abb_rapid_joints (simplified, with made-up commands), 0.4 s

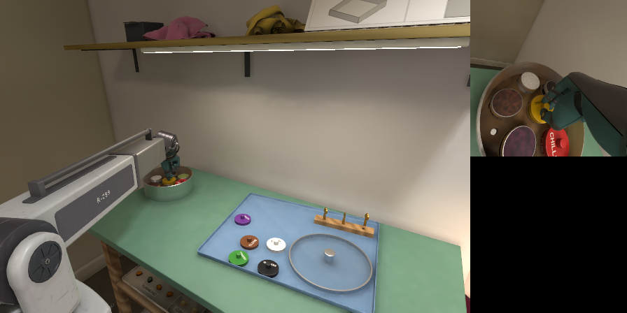R joints -10 86 184 15 -51 -27, 792 178 63, 0 0 -100, 87 50 0, 7, tips 16 37 121, 23 61 123, 6 58 122, -8 28 65, -17 31 56. Torso joints 653. Base. Camera -137 -440 586, 88 29 -38, 31 -95 -3
MoveAbsJ [-9.5,85.6,184.1,15.4,-51.4,-26.6], v10, fine, tool0;
g_MoveTo 7.1;
Set_thumb [15.7,37.5,120.9];
Set_index [23.5,61.3,122.5];
Set_middle [5.5,57.8,122.3];
Set_ring [-7.9,28.3,64.6];
Set_little [-16.9,31.4,56.4];
Set_torso [653.3];
Set_base [0.0,0.0,0.0];

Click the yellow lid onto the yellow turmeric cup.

MoveAbsJ [-9.2,87.3,179.3,15.3,-53.0,-26.5], v50, fine, tool0;
g_MoveTo 20.7;
Set_thumb [14.8,28.7,120.9];
Set_index [23.7,68.5,122.5];
Set_middle [5.5,67.6,122.3];
Set_ring [-8.3,29.3,68.3];
Set_little [-17.0,31.4,60.0];
